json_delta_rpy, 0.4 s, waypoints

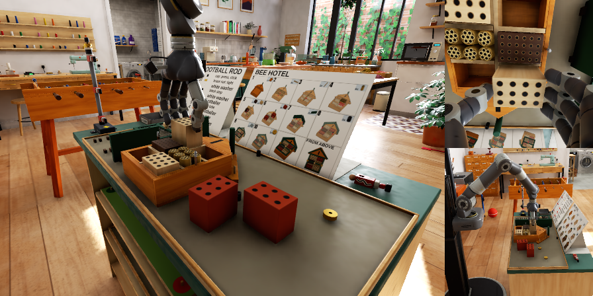R 572 183 147, 0 3 -100, 11 99 3, 76, tips 0 -50 176, 30 47 178, 0 49 178, -30 48 178. Camera 186 -328 309, 67 65 -36, 69 -72 0

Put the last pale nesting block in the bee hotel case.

{"arm": {"position": {"x": -0.1, "y": 0.3, "z": -21.9}, "grip": 0.40, "thumb": {"thumb_x": 0.0, "thumb_y": 6.9, "thumb_z": 0.0}, "index": {"index_x": 0.0, "index_y": -4.7, "index_z": -0.1}, "middle": {"middle_x": 0.0, "middle_y": -3.5, "middle_z": -0.2}, "ring": {"ring_x": 0.0, "ring_y": -3.5, "ring_z": -0.2}}}
